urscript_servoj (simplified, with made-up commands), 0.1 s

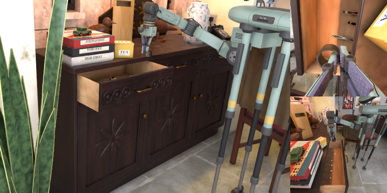R joints -14 108 -75 78 -75 105 -8, 536 469 235, 0 4 -100, 96 26 1, 4. Torso joints 606. Camera -913 1580 642, 74 -58 -36, -59 -80 8
servoj([-0.2512, 1.8808, -1.3040, 1.3681, -1.3135, 1.8407, -0.1369])
rq_move(247)
set_torso([0.606])

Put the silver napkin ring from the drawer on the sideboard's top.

servoj([-0.1660, 1.8787, -1.2892, 1.3483, -1.3236, 1.8700, -0.3003])
rq_move(254)
